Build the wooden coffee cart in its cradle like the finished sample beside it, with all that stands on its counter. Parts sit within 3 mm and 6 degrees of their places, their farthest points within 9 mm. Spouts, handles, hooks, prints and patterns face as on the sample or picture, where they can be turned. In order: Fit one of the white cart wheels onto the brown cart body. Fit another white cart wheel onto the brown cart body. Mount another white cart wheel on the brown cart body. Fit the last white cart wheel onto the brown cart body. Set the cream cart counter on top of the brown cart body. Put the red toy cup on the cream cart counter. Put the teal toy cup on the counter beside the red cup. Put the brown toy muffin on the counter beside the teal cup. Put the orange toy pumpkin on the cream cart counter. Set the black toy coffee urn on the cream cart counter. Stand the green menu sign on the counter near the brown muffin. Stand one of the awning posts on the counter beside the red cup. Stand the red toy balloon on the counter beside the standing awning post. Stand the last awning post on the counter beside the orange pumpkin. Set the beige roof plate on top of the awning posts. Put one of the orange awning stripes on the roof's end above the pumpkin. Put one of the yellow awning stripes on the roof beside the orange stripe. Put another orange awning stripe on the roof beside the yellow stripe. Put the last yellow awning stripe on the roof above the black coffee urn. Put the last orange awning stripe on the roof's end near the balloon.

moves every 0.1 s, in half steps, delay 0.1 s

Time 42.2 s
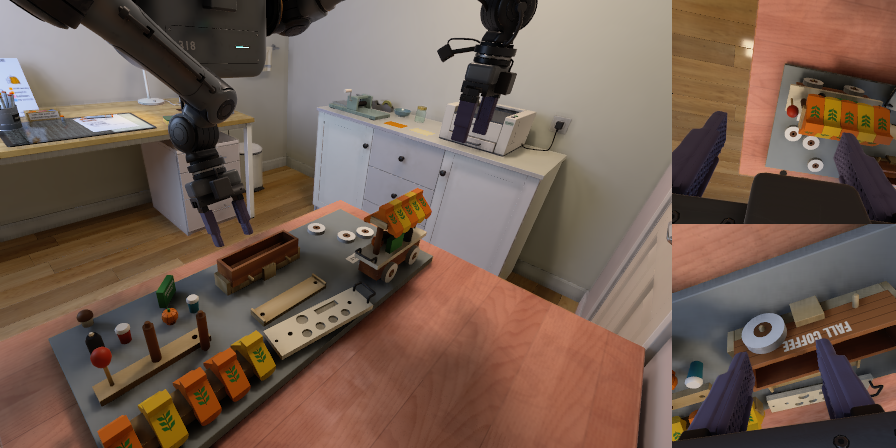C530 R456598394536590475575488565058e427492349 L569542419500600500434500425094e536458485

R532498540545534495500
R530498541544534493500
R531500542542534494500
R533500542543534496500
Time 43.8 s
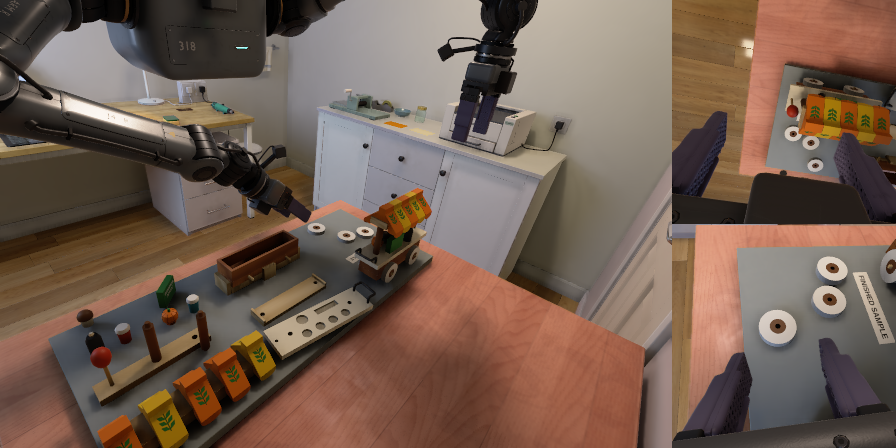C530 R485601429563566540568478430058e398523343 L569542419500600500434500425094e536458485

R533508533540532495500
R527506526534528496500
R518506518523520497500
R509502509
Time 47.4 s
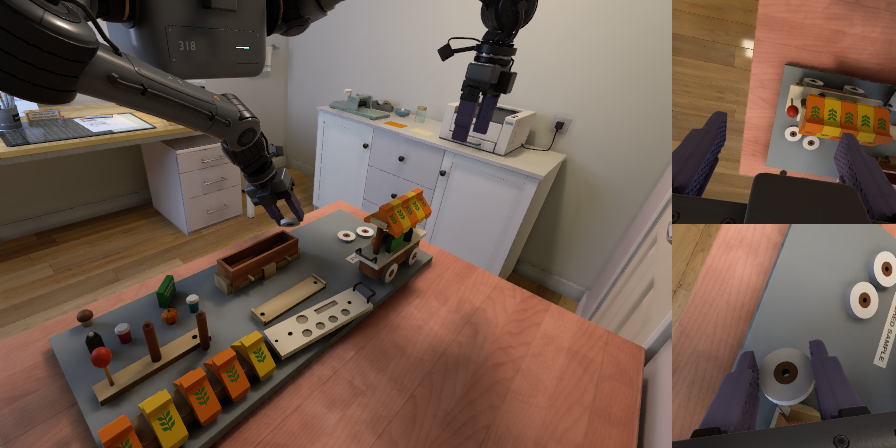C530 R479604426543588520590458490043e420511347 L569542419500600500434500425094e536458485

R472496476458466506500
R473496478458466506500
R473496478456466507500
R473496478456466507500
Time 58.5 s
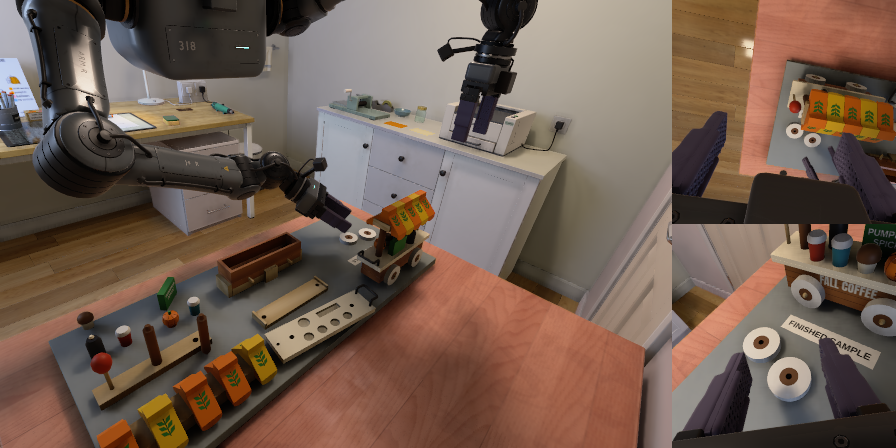C530 R514602429586552498498500400058e414547363 L569542419500600500434500425094e536458485

R517538502
R515538503499500498500
R510534502
R503526501500500500460
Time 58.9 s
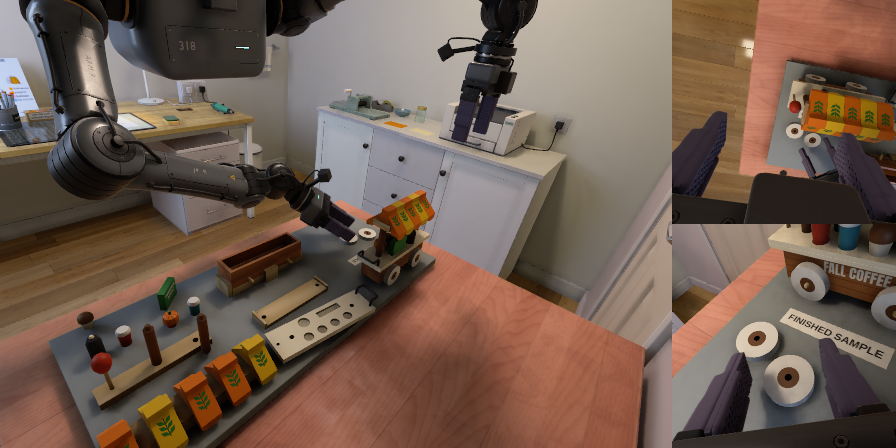C530 R518610429586551498498500400058e416550367 L569542419500600500434500425094e536458485

R499514498500500500460
R499504498498500501460
R500500500498500501460
R501498502500500500460
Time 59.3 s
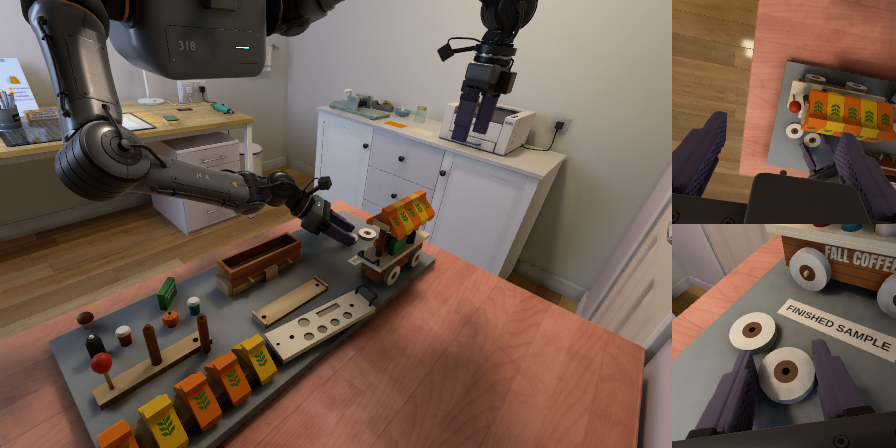C530 R518613429586551498498499400042e416551369 L569542419500600500434500425094e536458485

R500500500500500500490
R500498500500500500490
R499482498500500500490
R498466496501500502500
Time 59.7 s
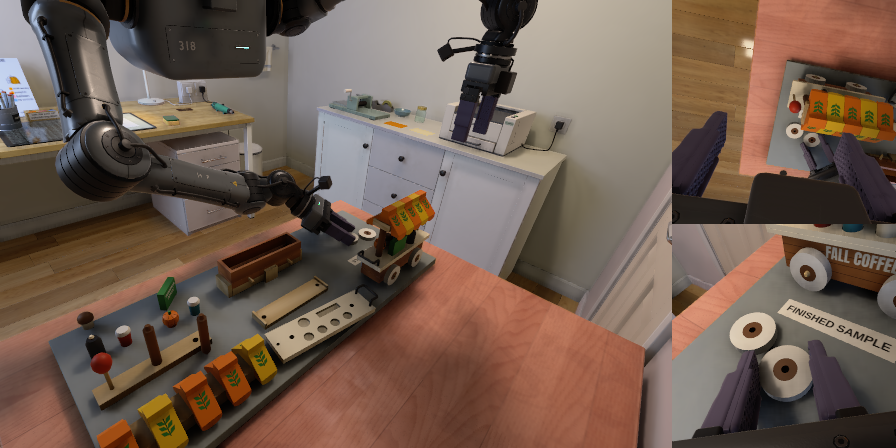C530 R518613429586551498498499400041e416551369 L569542419500600500434500425094e536458485

R493462486505502509500
R484464479508506516500
R476472467509510522500
R471484461512510528500
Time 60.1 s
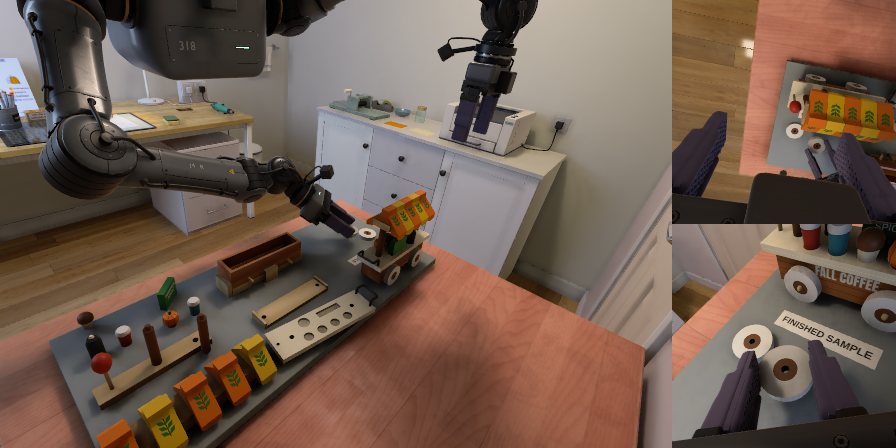C530 R516605426582557498496502400041e413548364 L569542419500600500434500425094e536458485

R469490458514512531500
R467490458513512534500
R467492458512510532500
R466492457512510532500e509516518
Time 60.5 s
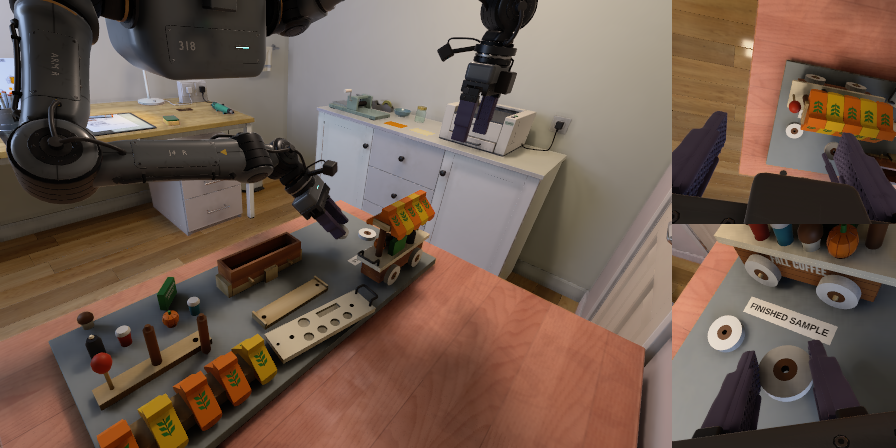C530 R510602418568573497486510401041e404551363 L569542419500600500434500425094e536458485

R463492454514512536500e541486501
R461490451516514539500e561454482
R455492444517516545500e561430466
R447492437519518549500e553410454
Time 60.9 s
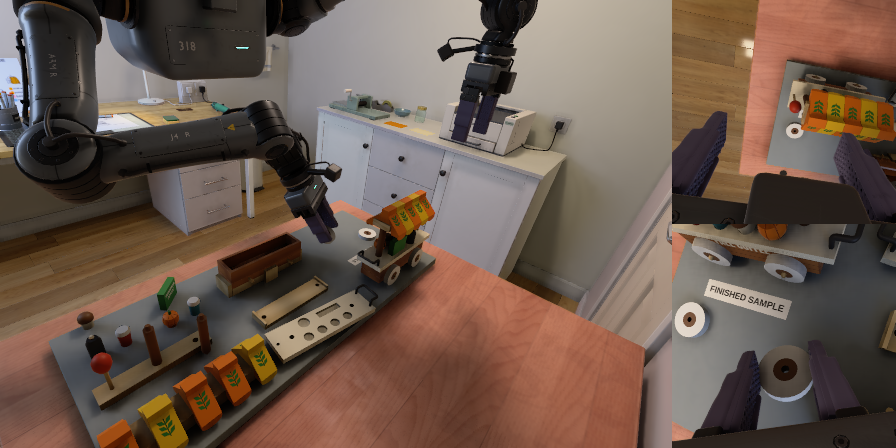C530 R501599406544590501472515405041e412545360 L569541419500600500434500425094e536458485

R444496435520518551500e543394448
R442504436520518552500e536394457
R444508436520518552500e534402471
R445510438522518552500e534412482
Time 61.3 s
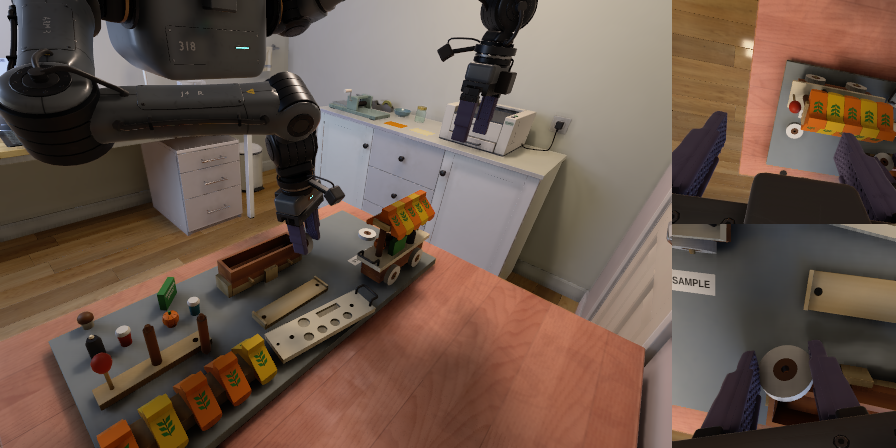C530 R490599393513599509455514412041e418528352 L569542419500600500434500425094e536458485

R446510440521518550500e540424495
R445508438521518550500e552432509
R450506443519518546500e558442521
R462502452514514536500e557460527
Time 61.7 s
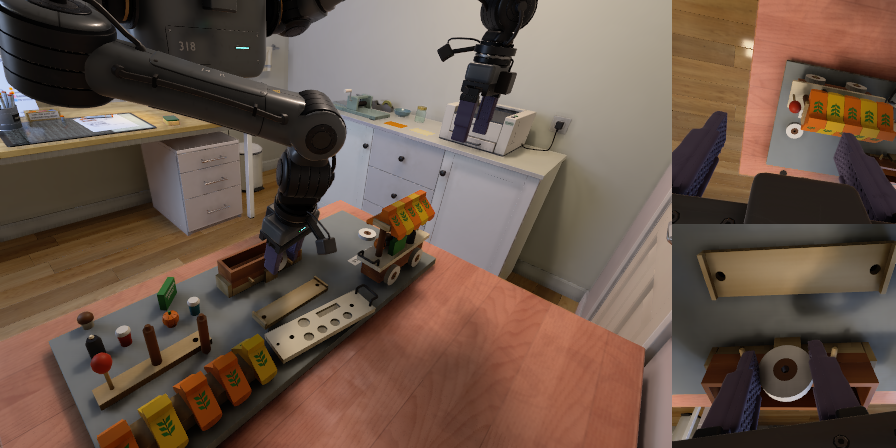C530 R478601379477594526439507421041e427511351 L569542419500600500434500425094e536458485

R474500468508510525500e543478527
R488500486e525490514
R496500497502500504500
hold
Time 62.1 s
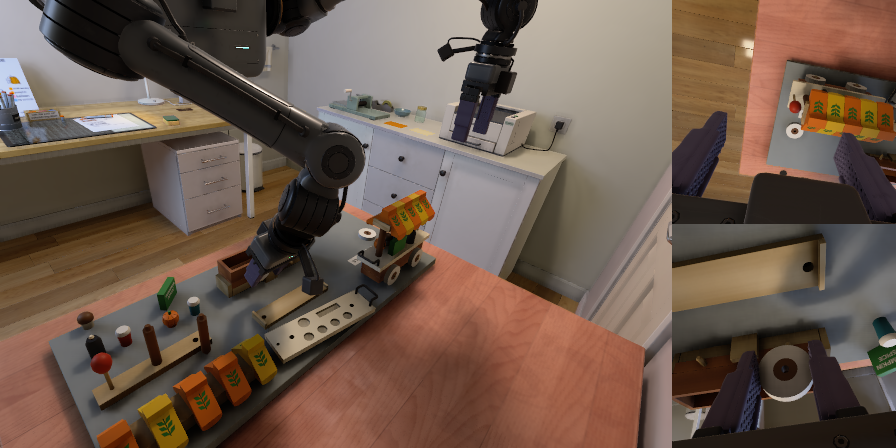C530 R473602372462586534432500426041e436505356 L569541419500600500434500425094e536458485

hold
hold
R498518501500502500500e499504503
R496536502e503506505
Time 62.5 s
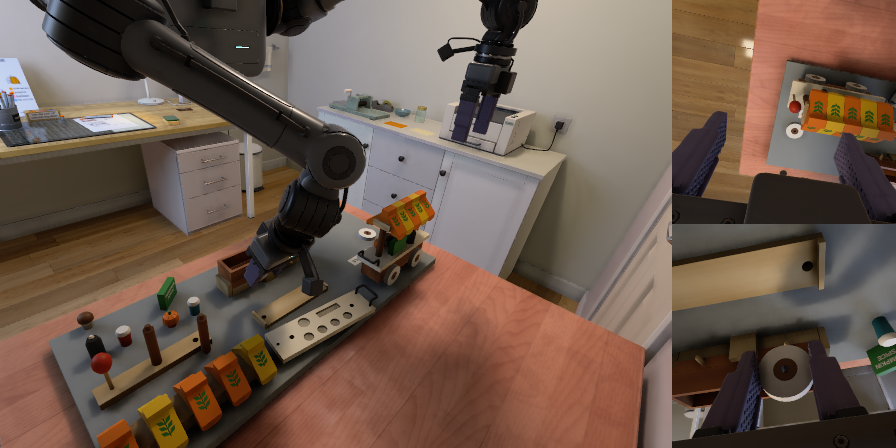C530 R472603372462586535432500426041e436505357 L569542419500600500434500425094e536458485

R495544503499502498500e505508504
R495540503499504498500e502508504
R493526504
R492514506
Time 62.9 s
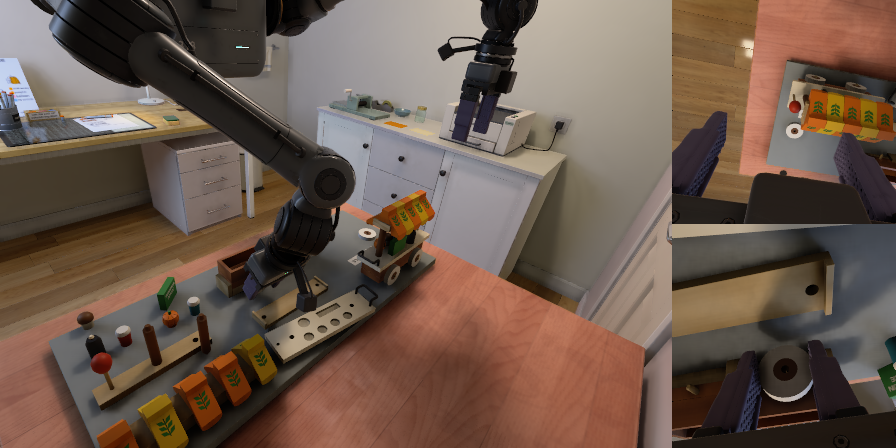C530 R471611372463586536431500428041e437507358 L569541419500600500434500425094e536458485

R491504509
R491500509
R489498510
R485500515
